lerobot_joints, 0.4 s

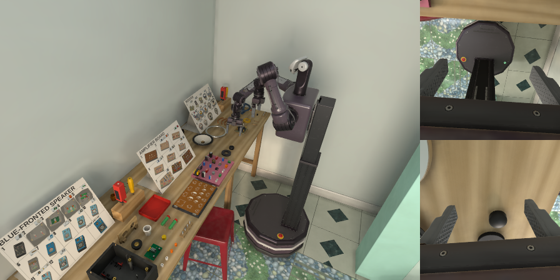R joints 98 24 -114 96 -61 8 63, 468 -52 888, -2 14 -99, -99 -16 0, 90. L joints 156 10 -114 122 -41 49 -150, 307 -20 1130, 0 0 -100, 0 -100 0, 110. Torso joints 744. Base. Camera -123 1525 1964, 37 -74 -57, -88 -47 3
{"right_j1.pos": 97.8, "right_j2.pos": 23.9, "right_j3.pos": -114.3, "right_j4.pos": 96.3, "right_j5.pos": -61.0, "right_j6.pos": 8.3, "right_j7.pos": 63.3, "right_grip.pos": 82, "left_j1.pos": 156.4, "left_j2.pos": 10.0, "left_j3.pos": -113.9, "left_j4.pos": 122.1, "left_j5.pos": -41.3, "left_j6.pos": 49.0, "left_j7.pos": -149.8, "left_grip.pos": 100, "t1.pos": 744.0, "forward.pos": 0.0, "left.pos": 0.0, "turn_left.pos": 0.0}

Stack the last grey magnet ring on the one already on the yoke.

{"right_j1.pos": 96.8, "right_j2.pos": 10.7, "right_j3.pos": -111.8, "right_j4.pos": 87.5, "right_j5.pos": -59.4, "right_j6.pos": 13.3, "right_j7.pos": 60.6, "right_grip.pos": 82, "left_j1.pos": 156.4, "left_j2.pos": 10.1, "left_j3.pos": -113.9, "left_j4.pos": 122.2, "left_j5.pos": -41.3, "left_j6.pos": 49.0, "left_j7.pos": -149.8, "left_grip.pos": 100, "t1.pos": 743.7, "forward.pos": 0.0, "left.pos": -0.1, "turn_left.pos": 0.0}
